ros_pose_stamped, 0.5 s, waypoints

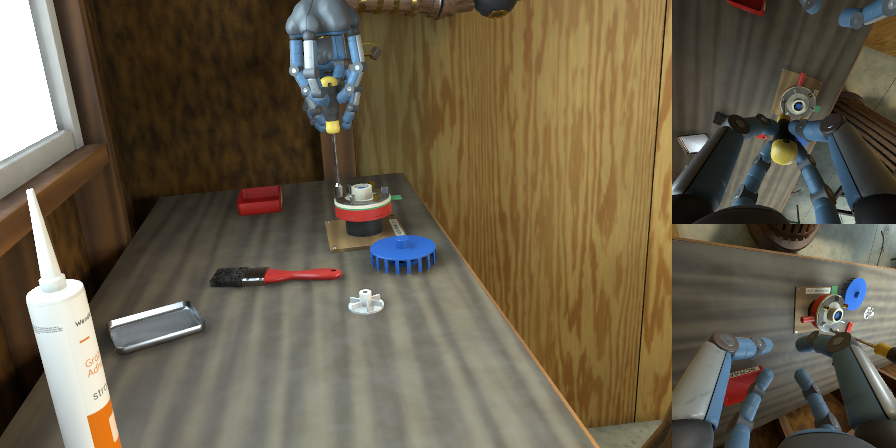R 632 -529 1142, 5 42 -91, 77 56 31, 53, tips 0 -36 178, 37 0 179, 0 36 179, -36 0 179. L 671 -321 1225, 0 0 -100, -57 -82 0, 27, tips 0 23 177, 23 0 177, 0 -24 177, -24 0 177. Base. Camera 863 868 1383, -14 -94 -32, -98 18 -9
right_pose: {position: {x: 0.6325, y: -0.5291, z: 1.1420}, orientation: {x: -0.420, y: -0.881, z: -0.206, w: 0.070}}
right_gripper: {position: 0.0531}
right_thumb: {thumb_x: 0.0000, thumb_y: -0.0363, thumb_z: 0.1783}
right_index: {index_x: 0.0365, index_y: -0.0004, index_z: 0.1788}
right_middle: {middle_x: 0.0001, middle_y: 0.0364, middle_z: 0.1786}
right_ring: {ring_x: -0.0363, ring_y: -0.0004, ring_z: 0.1790}
left_pose: {position: {x: 0.6713, y: -0.3209, z: 1.2250}, orientation: {x: -0.955, y: 0.297, z: 0.002, w: 0.001}}
left_gripper: {position: 0.0272}
left_thumb: {thumb_x: 0.0000, thumb_y: 0.0227, thumb_z: 0.1774}
left_index: {index_x: 0.0228, index_y: 0.0001, index_z: 0.1775}
left_middle: {middle_x: 0.0002, middle_y: -0.0241, middle_z: 0.1773}
left_ring: {ring_x: -0.0241, ring_y: -0.0001, ring_z: 0.1772}
base: {forward: 0.0000, left: 0.0000, turn_left: 0.000}

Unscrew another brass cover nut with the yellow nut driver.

right_pose: {position: {x: 0.6326, y: -0.5287, z: 1.1423}, orientation: {x: -0.420, y: -0.881, z: -0.206, w: 0.069}}
right_gripper: {position: 0.0533}
right_thumb: {thumb_x: 0.0000, thumb_y: -0.0359, thumb_z: 0.1782}
right_index: {index_x: 0.0365, index_y: -0.0003, index_z: 0.1789}
right_middle: {middle_x: 0.0002, middle_y: 0.0363, middle_z: 0.1787}
right_ring: {ring_x: -0.0360, ring_y: -0.0004, ring_z: 0.1786}
left_pose: {position: {x: 0.6710, y: -0.3201, z: 1.2255}, orientation: {x: -0.999, y: -0.042, z: 0.003, w: 0.001}}
left_gripper: {position: 0.0314}
left_thumb: {thumb_x: 0.0000, thumb_y: 0.0257, thumb_z: 0.1780}
left_index: {index_x: 0.0248, index_y: 0.0002, index_z: 0.1781}
left_middle: {middle_x: 0.0002, middle_y: -0.0262, middle_z: 0.1778}
left_ring: {ring_x: -0.0263, ring_y: -0.0003, ring_z: 0.1778}
base: {forward: 0.0000, left: 0.0001, turn_left: 0.000}
